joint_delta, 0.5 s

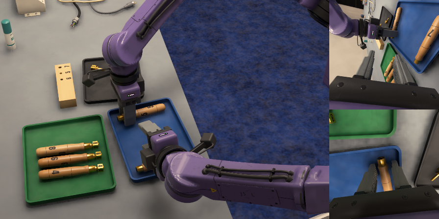R joints 126 33 18 80 -26 -64 -148, 571 -357 18, 0 0 -100, -6 -100 0, 34. L joints 96 8 65 60 20 -46 7, 594 -157 132, 0 -94 -34, 0 34 -94, 42. Torso joints 686. Camera 901 636 976, -30 -68 -67, -91 41 -1

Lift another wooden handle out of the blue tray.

R521502502505512481505466 L500501500501500501500500
